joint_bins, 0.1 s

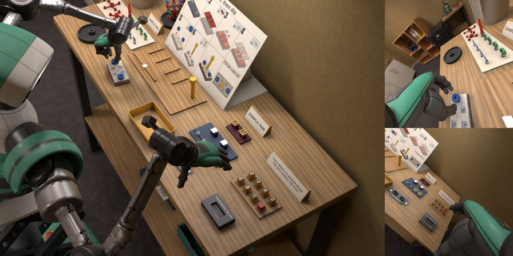R joints -48 77 107 112 95 -99 10, 365 -472 262, 0 0 -100, 100 0 0, 96, tips 15 -12 123, 21 106 124, 4 106 125, -13 107 122, -28 104 102. L joints 126 37 -118 94 89 -108 148, 530 252 57, 0 1 -100, 14 -99 -1, 31, tips 15 -24 124, 24 -70 125, 6 -70 125, -10 -40 66, -22 -39 59. Torso joints 179. Base. Camera -129 -1064 1292, 41 52 -75, 79 -61 1

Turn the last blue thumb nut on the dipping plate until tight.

128 128 128 128 128 128 128 255 128 128 128 128 128 128 128 128 128 128 128 128 128 128 128 130 126 125 126 131 129 131 85 128 128 128 128 128 128 128 128 128 128 128 128 128 128 128 128 128 128 128
